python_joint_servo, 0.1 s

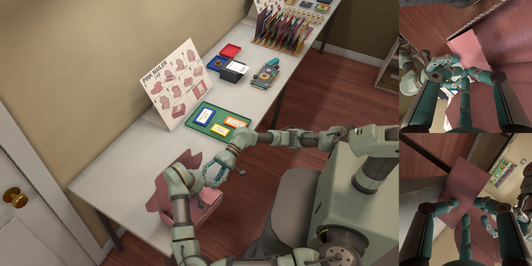R joints 27 35 -32 111 -113 63 126, 484 -43 64, 27 89 -37, 11 36 93, 34, tips 0 -23 147, 22 13 147, -22 13 147. L joints 72 24 -63 91 -117 104 103, 498 5 115, -15 -51 -85, 25 81 -53, 14, tips 0 15 147, 13 -7 147, -13 -8 146. Torso joints 266. Base. Camera 270 568 1105, 26 -61 -75, -92 -39 0
right.servo_j([0.479, 0.607, -0.560, 1.945, -1.980, 1.102, 2.195])
right.gripper.move(0.034)
right.move_thumb(0.000, -0.023, 0.147)
right.move_index(0.022, 0.013, 0.147)
right.move_middle(-0.022, 0.013, 0.147)
left.servo_j([1.256, 0.421, -1.103, 1.582, -2.042, 1.809, 1.804])
left.gripper.move(0.014)
left.move_thumb(0.000, 0.015, 0.147)
left.move_index(0.013, -0.007, 0.147)
left.move_middle(-0.013, -0.008, 0.146)
torso.move(0.266)
base.move(0.000, 0.000, 0.000)

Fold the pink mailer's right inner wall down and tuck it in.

right.servo_j([0.478, 0.605, -0.564, 1.938, -1.982, 1.103, 2.192])
right.gripper.move(0.031)
right.move_thumb(0.000, -0.026, 0.147)
right.move_index(0.021, 0.006, 0.145)
right.move_middle(-0.022, 0.008, 0.147)
left.servo_j([1.241, 0.419, -1.107, 1.579, -2.048, 1.796, 1.801])
left.gripper.move(0.015)
left.move_index(0.013, -0.007, 0.146)
